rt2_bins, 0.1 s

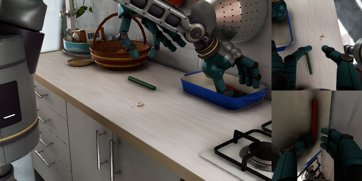R 451 861 53, 20 68 -71, 8 71 70, 34, tips 0 -33 231, 37 29 235, 0 29 235, -37 29 235. L 174 576 185, 43 -15 -89, -21 -98 6, 41, tips 0 36 232, 37 -164 207, 0 -33 235, -37 -164 207. Camera 1170 -222 501, -74 57 -35, 61 79 0

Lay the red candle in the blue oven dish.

0 136 125 135 132 131 131 205 128 128 128 128 128 128 128 128 128 128 128 128 128 128 128 128 128 128 203 128 128 128 128 128 128 128 128 128 128 128 128
